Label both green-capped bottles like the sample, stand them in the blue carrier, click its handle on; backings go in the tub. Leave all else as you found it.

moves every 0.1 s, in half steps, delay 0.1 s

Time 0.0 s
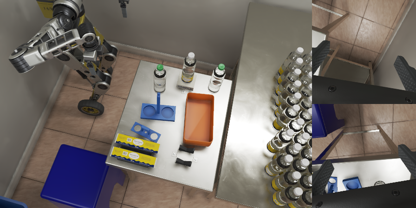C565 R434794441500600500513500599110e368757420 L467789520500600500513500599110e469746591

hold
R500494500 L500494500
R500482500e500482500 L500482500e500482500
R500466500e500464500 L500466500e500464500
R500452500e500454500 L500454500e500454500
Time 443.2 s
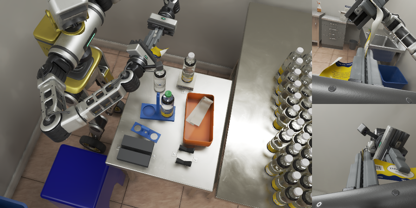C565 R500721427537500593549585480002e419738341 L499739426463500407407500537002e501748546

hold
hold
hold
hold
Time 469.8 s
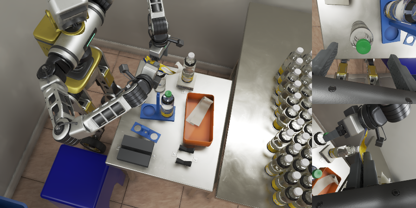C565 R504739402533549581526413542002e425748340 L507786435502600496460497409085e490711503

R504506485485494480500e494494499
R501502494490498489500 L500500502500500500500
R500500498
hold
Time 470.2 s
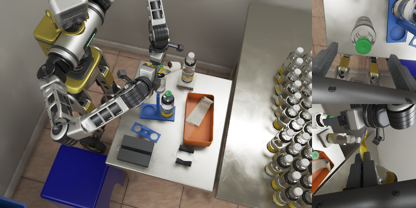C565 R504740399536552577513415551002e424747340 L507787435500600500462500407085e490711502

hold
hold
hold
hold
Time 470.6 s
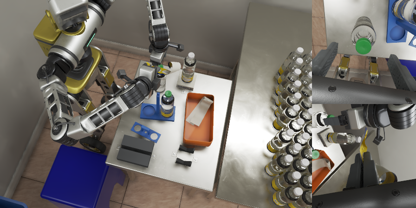C565 R504740399536552577514415551002e424747340 L507787435500600500462500407085e490711502

R500500498507502509500 L500512500
R499500494515506520500 L500526502
R501500492525510531500 L502542502
R500498490530512540500 L502552500e528528496
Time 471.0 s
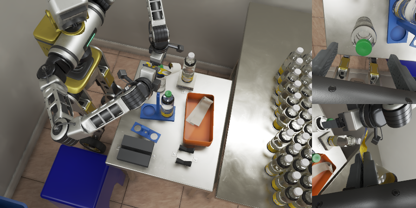C565 R504739398533550580524413544002e425748340 L507791435500600500462500407085e491713501

R500498488535512543500 L502558500
R500498488535514543500 L502560500
R500498486535514543500 L500560500
R500496486533514544500 L498556500e525536494
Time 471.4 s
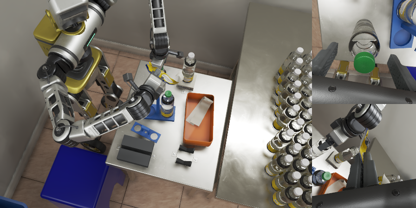C565 R504739396528538588554418518002e425751339 L507804435500600500462500407085e496719499

R502496488533514544500 L500546500e526536498
R504496489535514543500 L500534502500500502460e514522496
R502496488535514543500 L500516500500500500460e503506495
R500496484535514543500 L500504498500500500460
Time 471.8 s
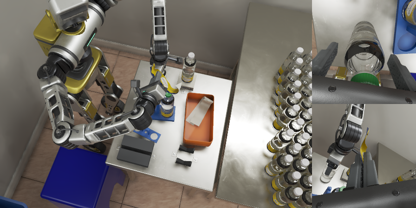C565 R505738393527523593579439493002e423754338 L507813435500600500462500407060e499724498

R502496486533514544500e485506492 L500502500500500500490
R504496487533512544500e479504493 L500502500500500500490
R506496485535514543500 L500502500500500500490
R506498485533514542500
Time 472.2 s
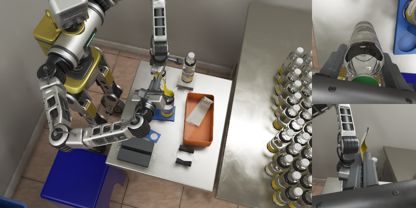C565 R505737390530511595591467475002e420755336 L507813435500600500462500407057e500724498

R504498487527510534500
R503498491520508525500
R501500496
R500500498503502504500
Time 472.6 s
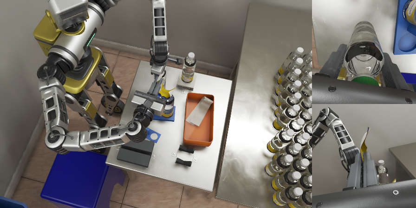C565 R506737387537500593593498463002e417757335 L507813435500600500462500407057e500724498

hold
hold
hold
hold
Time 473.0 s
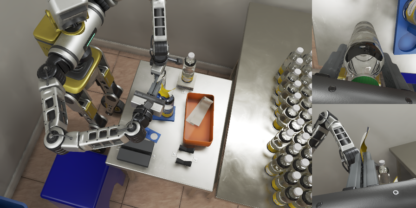C565 R506737387537500593593500463002e416757335 L507813435500600500462500407057e500724498

L500482500
L500462500
L502434498496500501500
L500418500494500501500
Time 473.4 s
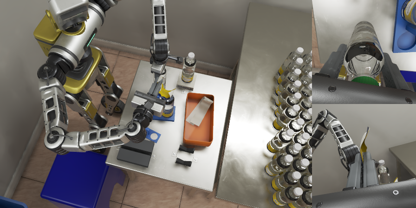C565 R506737387537500593593500463002e416757335 L507806435499600500462500407057e498722501

L500422500486500504500
L500438500477500508500
L502450502470500513500
L502452502468500513500
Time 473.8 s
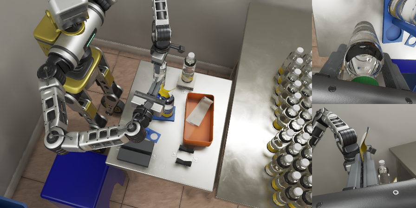C565 R506737387537500593593500463002e416757335 L507792435494599484463483409057e498720513

L500454500466498513500
R500500500 L500452500466500513500
L500452500466500515500
L502452502466500515500
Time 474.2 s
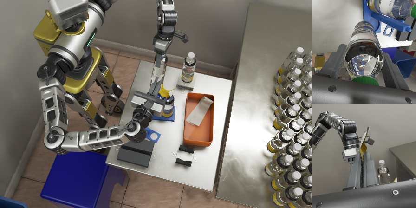C565 R506737387537500593593500463002e416757335 L508782435484590460466457416057e499726527

L500452502466500513500
L500452502466500513500
L500452502466500513500e497528545
L502456502466500513500
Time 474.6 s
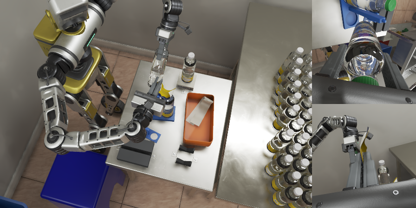C565 R506737387537500593593500463002e416757335 L508772436475575439472434430057e499733538

L502462502466500513500
L501470504466500515500
L501472504466500515500
L503472504466500513500
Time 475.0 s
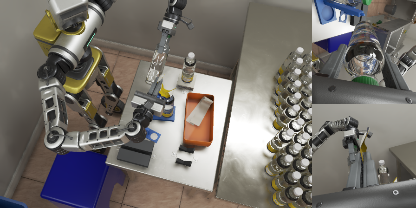C565 R506737387537500593593500463002e416757335 L508766436468555423480416449057e499742546

L503472506466500513500
L503472506466500515500
L503472506466500515500
R500500502 L503472506464500514500
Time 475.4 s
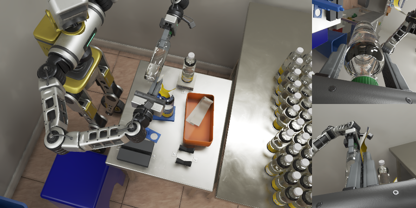C565 R506737387537500593593500463002e416757335 L509760437464530412489405472057e499751551

R500500514497500496500 L503470508464500514500
R503498530497500490500 L503472508466500513500
R505498548494500485500 L501476508474500512500
R507498560493500481500 L501482506481500509500
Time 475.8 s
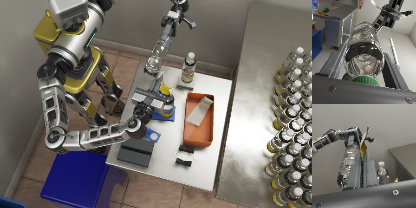C565 R507737391537500593593495463002e417757335 L510755438462508408497400493057e498758553

R506498566493500479500 L500488502488500504500
R506498566493500479500
R506498566491500479500e519494507 L498498500496500503500
R506498564491500479500e522490509
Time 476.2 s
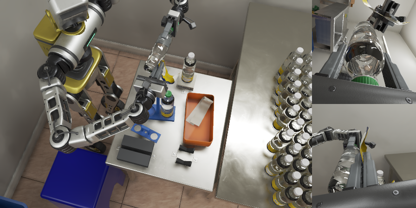C565 R508736407537500593590476464002e422758337 L510753439462501407500400499057e498760554

R504498554493500483500
R504498538496500486500
R503498518 L500498498496500501500
hold
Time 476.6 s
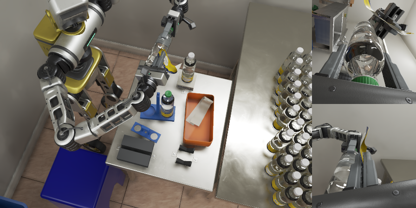C565 R509736416537499593587466465002e425757338 L510754439462500407500400500057e498761554

L500496500
hold
hold
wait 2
R496500501503500506500
